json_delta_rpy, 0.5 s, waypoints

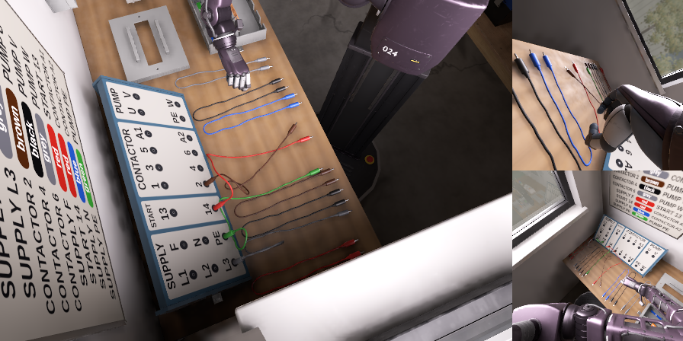R 261 -370 104, 34 5 -94, 39 90 19, 11, tips 14 23 91, 14 56 91, 5 36 62, -9 33 56, -18 33 50. Base. Camera 760 -109 958, -32 -11 -94, -43 90 4

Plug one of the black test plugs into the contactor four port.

{"arm": {"position": {"x": -50.1, "y": 39.0, "z": -13.4}, "rotation": {"roll": 8.0, "pitch": 29.9, "yaw": -12.9}, "thumb": {"thumb_x": 0.1, "thumb_y": 0.1, "thumb_z": 0.0}, "index": {"index_x": -0.2, "index_y": 0.4, "index_z": 0.1}, "middle": {"middle_x": 0.0, "middle_y": 0.1, "middle_z": 0.2}, "ring": {"ring_x": -0.1, "ring_y": -0.1, "ring_z": -0.6}, "little": {"little_x": 0.3, "little_y": 0.0, "little_z": -0.4}}, "base": {"forward": 0.1, "left": -0.1, "turn_left": 0.0}}
